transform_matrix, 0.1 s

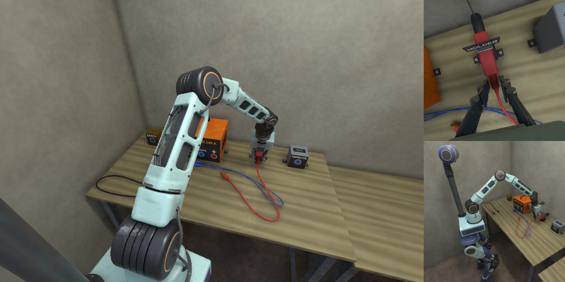R 641 -132 57, 24 2 -97, 11 -99 0, 29. Base. Camera -96 -191 700, 74 31 -60, 38 -93 -1
matrix: 0.964 0.109 0.242 0.641 0.107 -0.994 0.023 -0.132 0.243 0.004 -0.970 0.057; gripper: 0.029
base: 0.000 0.000 0.000

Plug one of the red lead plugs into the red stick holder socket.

matrix: 0.964 0.108 0.242 0.642 0.106 -0.994 0.022 -0.132 0.243 0.004 -0.970 0.059; gripper: 0.032
